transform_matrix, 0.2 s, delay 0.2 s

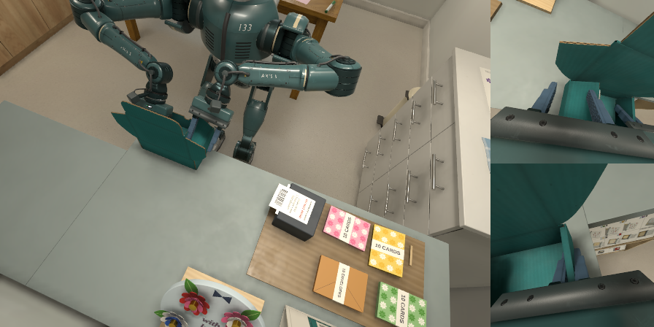R 525 -102 22, 63 0 -78, -1 -100 -1, 9. L 525 92 115, 65 -10 -75, 0 -99 12, 57. Base. Camera 873 302 741, -47 -9 -88, -37 93 10
right matrix: 0.779 -0.007 0.627 0.525 -0.009 -1.000 0.000 -0.102 0.627 -0.006 -0.779 0.022; gripper: 0.009
left matrix: 0.757 -0.005 0.654 0.525 0.077 -0.992 -0.096 0.092 0.649 0.123 -0.751 0.115; gripper: 0.057
base: 0.000 0.000 0.000

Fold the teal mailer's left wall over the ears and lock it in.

right matrix: 0.770 -0.011 0.638 0.527 -0.006 -1.000 -0.010 -0.102 0.638 0.004 -0.770 0.002; gripper: 0.007
left matrix: 0.764 -0.006 0.645 0.528 0.000 -1.000 -0.010 0.078 0.645 0.008 -0.764 0.080; gripper: 0.058
